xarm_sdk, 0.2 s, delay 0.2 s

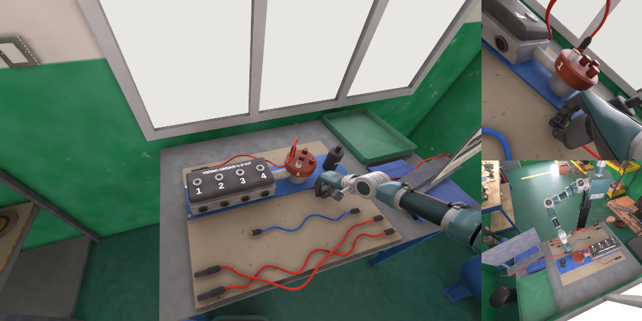R 544 -326 38, 4 5 -100, 92 39 5, 9, tips 16 31 125, 23 55 125, 6 55 125, -10 43 56, -22 42 51. Base. Camera 133 -7 682, 67 0 -74, -1 -100 0
arm.set_servo_cartesian([544.4, -325.6, 37.7, 177.0, -1.7, 113.2])
arm.set_gripper_position(78)
arm.move_thumb(15.7, 30.8, 124.6)
arm.move_index(23.3, 54.9, 125.2)
arm.move_middle(5.7, 54.5, 124.5)
arm.move_ring(-9.7, 43.1, 55.7)
arm.move_little(-22.2, 42.3, 50.8)
base.move(0.0, 0.0, 0.0)

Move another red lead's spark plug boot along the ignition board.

arm.set_servo_cartesian([532.9, -297.1, 38.9, 177.8, -2.0, 113.0])
arm.set_gripper_position(0)
arm.move_thumb(18.1, 60.2, 112.8)
arm.move_index(20.4, 41.6, 120.1)
arm.move_middle(5.5, 42.7, 119.0)
arm.move_ring(-9.8, 43.3, 55.6)
arm.move_little(-21.9, 42.4, 50.7)
base.move(-0.2, 0.1, 0.0)
